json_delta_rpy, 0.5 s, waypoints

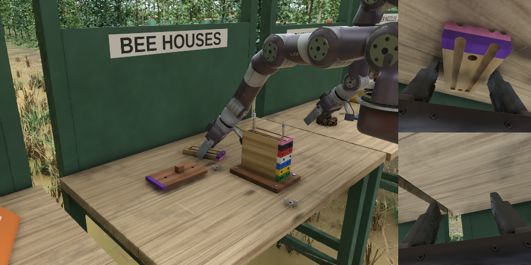R 507 -189 114, 64 1 -77, -1 100 0, 76. L 672 219 19, 49 26 -83, -48 88 0, 76. Base. Camera -268 900 514, 77 -54 -34, -57 -82 0

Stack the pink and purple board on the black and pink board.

{"right": {"position": {"x": 0.1, "y": 0.0, "z": 0.0}}, "left": {"position": {"x": 0.1, "y": -0.1, "z": 0.3}, "grip": 0.50}, "base": {"forward": 0.0, "left": 0.5, "turn_left": 0.0}}
